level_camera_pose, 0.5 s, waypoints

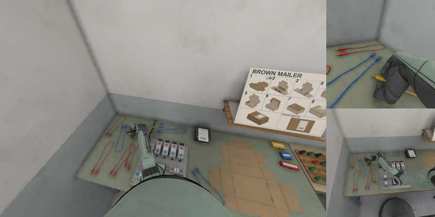R -282 895 556, -33 94 -9, -28 0 96, 13, tips 22 33 129, 23 79 131, 8 53 89, -13 48 80. Base. Head 7 46. Camera 893, 0 72 70, 100 0 0
R430724389467594491472500596013t500500500i500500500m500500500r500500500 B500500500 E500500

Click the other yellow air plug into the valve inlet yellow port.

R430724389467594490472500596004t500505500i501491500m499500500r500500501
